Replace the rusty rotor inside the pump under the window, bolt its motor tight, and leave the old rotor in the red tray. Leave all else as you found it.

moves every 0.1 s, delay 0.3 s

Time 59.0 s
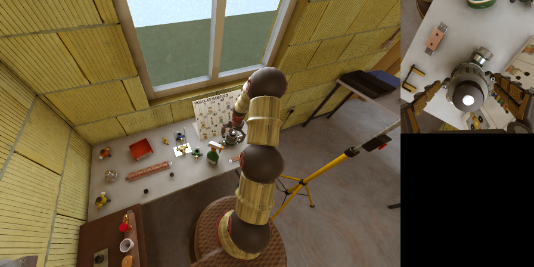C552 R558718409500600500414500552129e550564345

R512498503
R502498487
R492497478
R486498481
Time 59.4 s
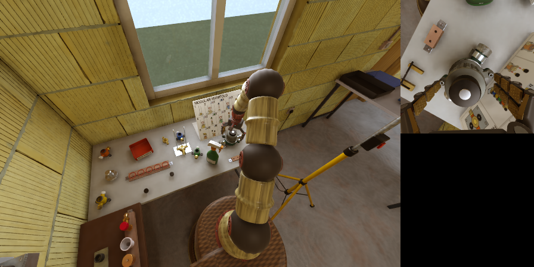C552 R560718415500600500414500551128e550567349

R487497492
R497497510
R507499520
R514499516
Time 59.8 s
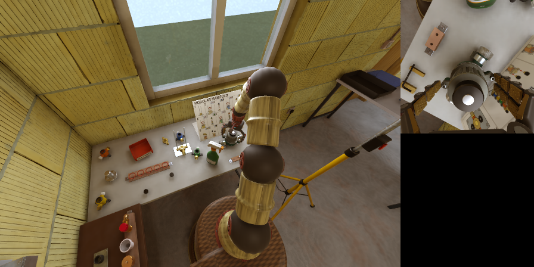C552 R558718409500600500414500552128e549564345

R512499503
R502498486
R492497478
R485497481
